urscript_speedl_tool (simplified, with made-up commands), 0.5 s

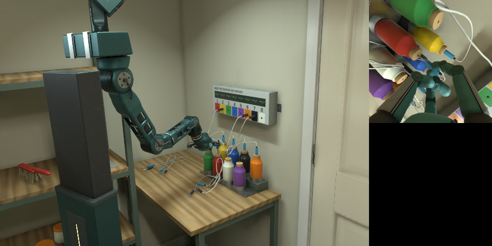R 145 559 1634, 67 46 58, 35 -89 31, 19, tips 0 29 106, 10 6 152, -11 6 152. Base. Camera 755, -1 25 97, 100 5 0

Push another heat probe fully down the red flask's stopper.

speedl(in_tool([0.000, -0.004, 0.002, 0.00, 0.00, 0.00]), a=5)
rq_move(211)
set_thumb([0.000, 0.000, 0.000])
set_index([0.061, 0.035, 0.022])
set_middle([-0.061, 0.036, 0.022])
set_base([0.000, 0.000, 0.000])
